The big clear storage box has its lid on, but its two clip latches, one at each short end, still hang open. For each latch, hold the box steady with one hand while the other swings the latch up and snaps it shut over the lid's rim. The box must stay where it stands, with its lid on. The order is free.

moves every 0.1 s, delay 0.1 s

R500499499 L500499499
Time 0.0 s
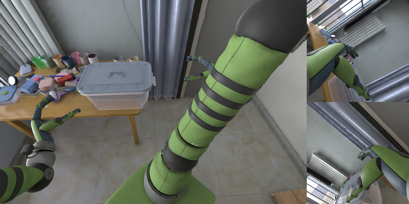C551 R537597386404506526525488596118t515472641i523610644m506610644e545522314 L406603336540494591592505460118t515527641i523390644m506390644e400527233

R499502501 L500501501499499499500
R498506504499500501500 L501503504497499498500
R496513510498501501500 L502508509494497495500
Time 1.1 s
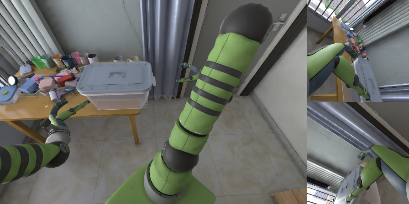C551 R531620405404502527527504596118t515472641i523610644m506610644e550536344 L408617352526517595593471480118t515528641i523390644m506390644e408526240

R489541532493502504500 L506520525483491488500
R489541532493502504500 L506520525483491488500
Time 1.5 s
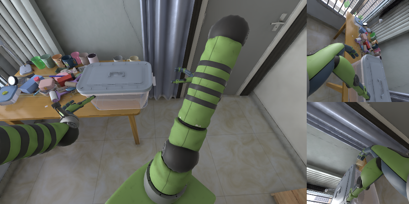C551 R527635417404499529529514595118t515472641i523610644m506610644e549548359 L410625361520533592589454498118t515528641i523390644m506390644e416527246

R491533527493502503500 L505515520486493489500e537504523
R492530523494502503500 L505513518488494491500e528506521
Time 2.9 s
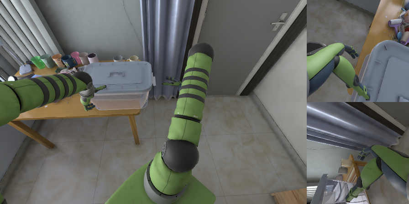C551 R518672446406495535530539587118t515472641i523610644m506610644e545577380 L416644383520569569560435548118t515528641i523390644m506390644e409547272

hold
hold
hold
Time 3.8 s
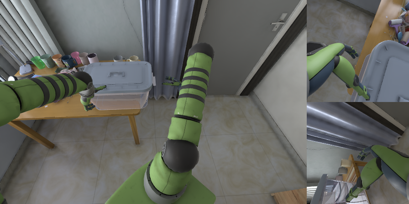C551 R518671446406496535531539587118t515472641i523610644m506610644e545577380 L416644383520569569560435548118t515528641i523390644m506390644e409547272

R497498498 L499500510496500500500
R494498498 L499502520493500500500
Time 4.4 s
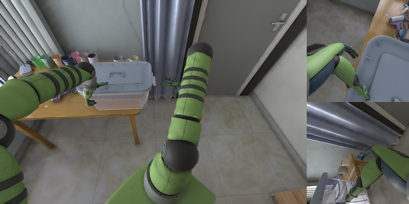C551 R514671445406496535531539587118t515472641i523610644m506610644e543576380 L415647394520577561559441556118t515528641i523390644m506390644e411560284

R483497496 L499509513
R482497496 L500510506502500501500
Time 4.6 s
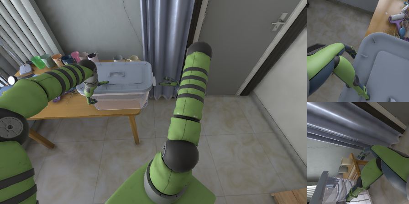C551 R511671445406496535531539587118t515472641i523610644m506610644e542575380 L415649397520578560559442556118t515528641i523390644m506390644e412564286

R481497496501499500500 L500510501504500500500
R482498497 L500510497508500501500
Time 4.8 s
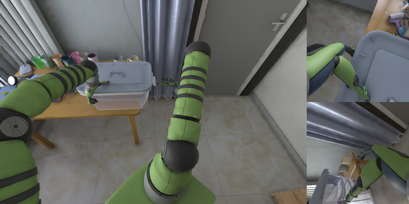C551 R508671444406496535531539587118t515472641i523610644m506610644e541575380 L415650398520576561559441555118t516531640i523390644m506390644e412564287

R484498498 L500509495511500501500
R485497498 L501509493512500502500t499495502e502483489
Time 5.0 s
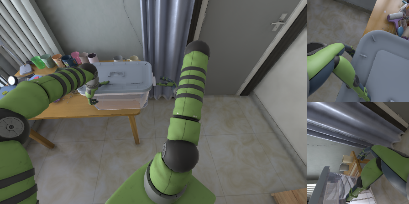C551 R505671444406495534530539587118t515472641i523610644m506610644e539575380 L415651398520572566559437551118t517533639i523390644m506390644e411562285

R486497498 L501510493512500501500t498493503e505485491
R488496498 L500513494509500501500t497492503
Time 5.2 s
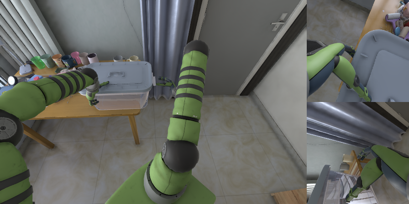C551 R502670444406495534530539587118t515472641i523610644m506610644e538574380 L415652398519567572559434546118t518532639i523389644m506390644e411559283

R490497499 L500516495507500501500t496492503
R493496499 L501515497505500501500t498495502
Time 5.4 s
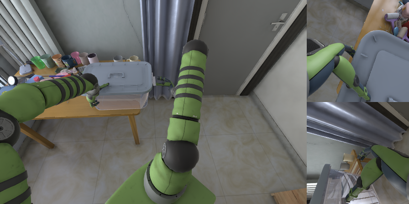C551 R500670444406495534530539587118t515472641i523610644m506610644e538574380 L415654398519563575559431543118t516530640i523389644m506390644e412558282

R494497499 L501517497503500501500t498495502
R496497499 L500516498502500501500t496493503
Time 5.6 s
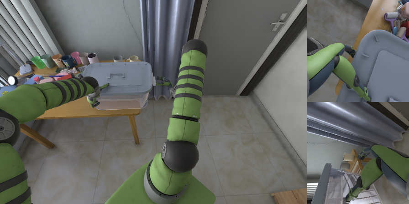C551 R499669444406495534530539587118t515472641i523610644m506610644e537573381 L415656398519560577559430540118t518534638i523389644m506390644e412557282

R497498499 L500514498t495489504
R498498499 L501511498500501502500t493486506
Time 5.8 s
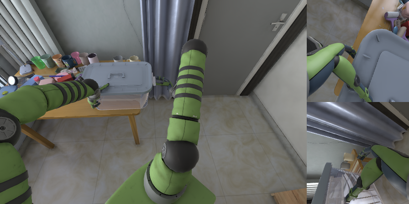C551 R499669444406495534530539587118t515472641i523610644m506610644e537573381 L415657398519559579558429539118t520536637i523388643m506390644e413557283

Lt492484506
Lt491483507i501503501
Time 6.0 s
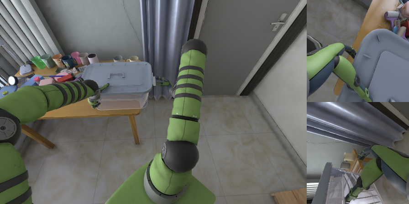C551 R498669444406495534530539587118t515472641i523610644m506610644e536573381 L415657398519558579558428539118t520536637i522388643m506390644e413557283

Lt490481507
Lt490478508
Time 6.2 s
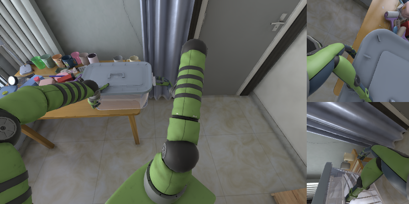C551 R498669444406495534530539587118t515472641i523610644m506610644e537573381 L415657398519558579558428539118t519538636i522389643m506390644e413558283

Lt489475510
R501497499 Lt489475509i502503501
R501495499 Lt488473509
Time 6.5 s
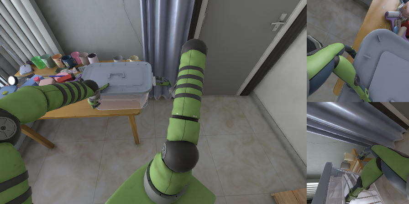C551 R498669444406495534530539587118t515472641i523610644m506610644e537573381 L415657398519558579557428539118t518537636i522388643m506390644e412558283

R503492499 L501509497t488475509i502504501
R505491498 Lt487477508
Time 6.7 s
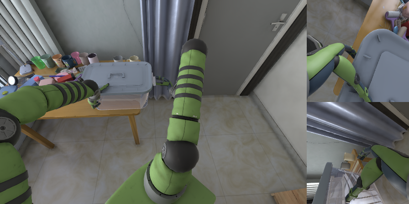C551 R499668444406495534530539587118t515472641i523610644m506610644e537572380 L415656398519558579557428539118t518535637i523387643m506390644e412557283

R509491499 Lt486480507i502506502
R512490499 Lt486477508i502506502
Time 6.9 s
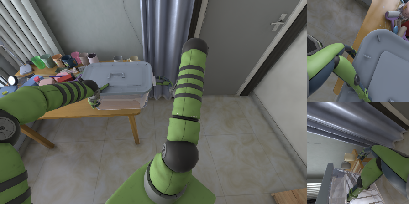C551 R499667444406495534530539587118t515472641i523610644m506610644e537571379 L415657398519558579557428539118t517537637i523388643m506390644e412558283

R514488500 Lt486476508
R514485500 Lt486474508i502505501
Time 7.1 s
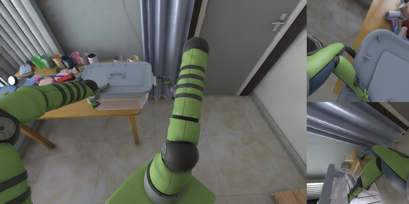C551 R502666444406496534530538587118t514473641i523610644m506610644e538570378 L415657398519558579557428540118t516538636i523389644m506390644e412558283

R512483500
R511482500t502499500
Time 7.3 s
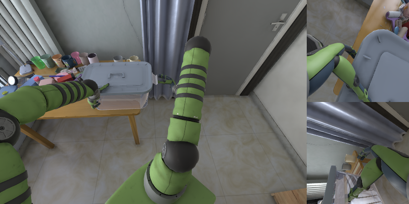C551 R504663444406495534530538587118t515473641i523610644m506610644e539568377 L415657398519558579556428540118t516536637i523388644m506390644e412558282

R507481499 Lt487475508
R504480499t501500500 Li502508502
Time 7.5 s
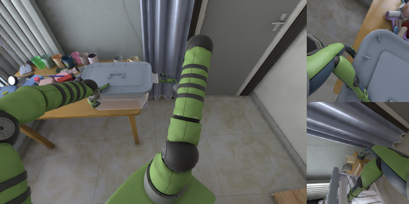C551 R506660444406495534530538587118t515472641i523610644m506610644e540565376 L415656398519558579556427539118t516535637i523387643m506390644e412558282

R500479499
R496480499t499500500 Lt487474508
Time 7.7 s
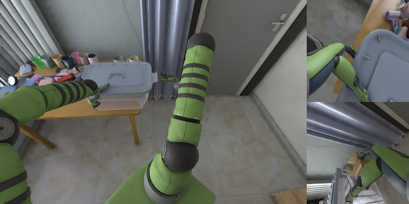C551 R507657444406496534530539587118t516472641i523610644m506610644e540562374 L415657398519558579556427540118t516537637i523389644m506390644e412558283

R492484499 Li503507501
R490489498 Lt487473509
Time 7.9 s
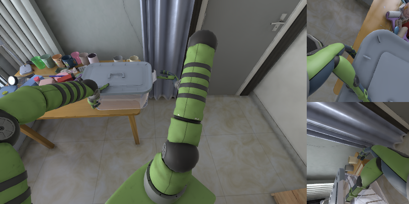C551 R506653444406495534530539587118t515472641i523610644m506610644e540559372 L415657398519558579556427540118t516536637i523388644m506390644e412558283

R491494498 Li503508502
R494496499 Lt487473508
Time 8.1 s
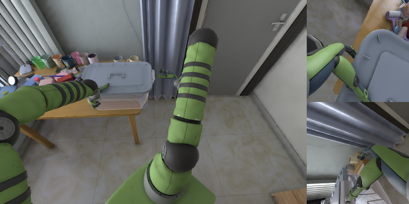C551 R504652444406495534530539587118t515472641i523610644m506610644e539558371 L415657398519558579556427540118t515537636i523389643m506390644e412558283

Lt487472509i502508502
R499498499 Lt487472509
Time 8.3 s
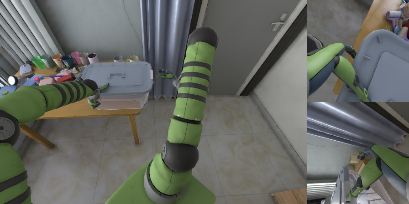C551 R503651444406495534530539587118t515472641i523610644m506610644e539558371 L415657398519558579556427540118t515537637i523389644m506390644e412558283

Lt487472509
hold
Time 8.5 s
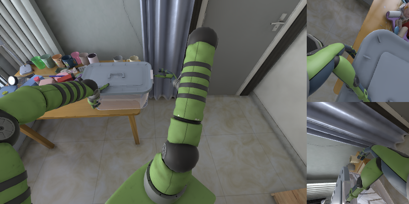C551 R503651444406495534530539587118t515472641i523610644m506610644e539558371 L415657398519558579556427540118t515536637i523389644m506390644e412558283

R500499499 Lt488471509
L502509497t488470509
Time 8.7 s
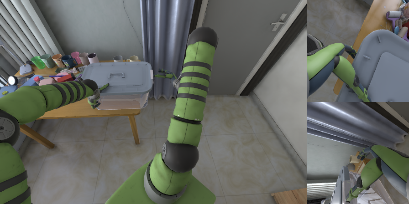C551 R503651444406495534530539587118t515472641i523610644m506610644e539558371 L415657398519558579556427540118t515537636i523389644m506390644e412558283

R503497499499500500500 L502506497
R506495499499500499500 L502501495t488470509i502509502
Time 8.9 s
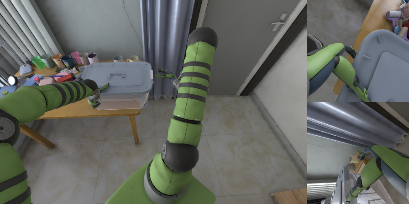C551 R503651444406495534530539587118t515472641i523610644m506610644e539558371 L415656398519558579556427540118t516535637i523388643m506390644e412558282

R509490499497498496500 L501494492
R510487498494496492500 L498488488t488473507i502511502
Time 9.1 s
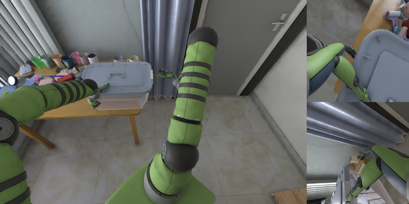C551 R504651444406496534530539587118t515472641i523610644m506610644e539556370 L415655398519558579556427540118t515532639i523388643m506390644e412557282

R508484497491494487500 L487485483501503506500t489474507
R504483495489493484500 L473486481505503506500
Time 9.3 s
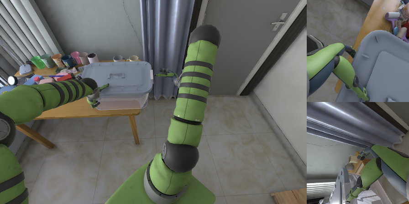C551 R506649444405502532530541586118t515472641i523610644m506610644e539551365 L415653396519559578557428540118t510524642i524392644m506390644e411554279

R498485495488492482500 L455489487508502507500t495485503i501501501
R494487495488492482500 L442492495511501507500t502492502i499493499e492492490
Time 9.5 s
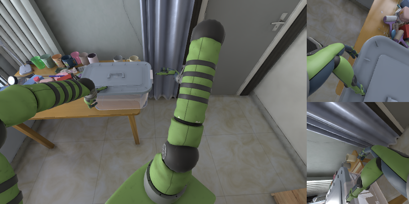C551 R506647443405514527530544584118t515472641i523610644m506610644e538546360 L410650393518557580560429537104t504512645i525398645m506390644e409551276

R489490495487492482500 L435494505512501508500t504499501i498492499e492500497
R486491495487492482500 L434496510513501508500t506504500e494506503
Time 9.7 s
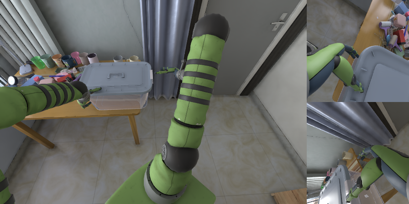C551 R505645442406526521531548582118t515472641i523610644m506610644e537541356 L399649393516552584563429532101t504508646i525394645m506390644e408550275

R482493494488492482500 L436497517513501507500t507512498i499497499e496513510
R480495494488492482500 L437501520514500507500t507516496
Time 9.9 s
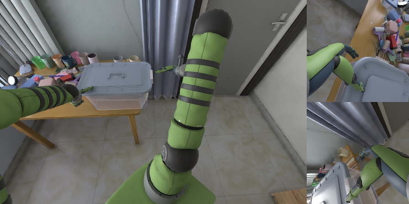C551 R503645441408537513532551580118t515472641i523610644m506610644e536538352 L387648396515547587567430526105t508510646i523391644m506390644e407552276

R480497494489492483500 L443504524514500507500t506515496
R480498494489493484500 L449508525513500507500
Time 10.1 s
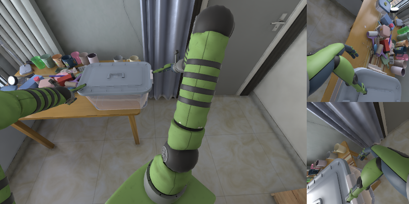C551 R499645439412548506534553577118t515472641i523610644m506610644e534536350 L376648400513540591569431520116t513521643i523390644m506390644e408556280

R481499494490494486500 L457511526512500506500e544544544
R482501494491494487500 L463514526512500506500t501502499e548555546
